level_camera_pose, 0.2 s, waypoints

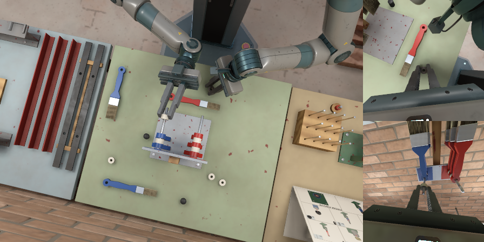R -54 919 123, -30 -36 -88, 94 -26 -21, 22. L 102 1143 247, -36 93 -11, -31 0 95, 22. Base. Camera 1166, -1 99 11, 100 1 0
R486730281470464412594474479022 L525786312464593489469500595022 B500500500

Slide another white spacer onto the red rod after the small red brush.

R484730271470464412594474479000 L525780311464592485469504595000
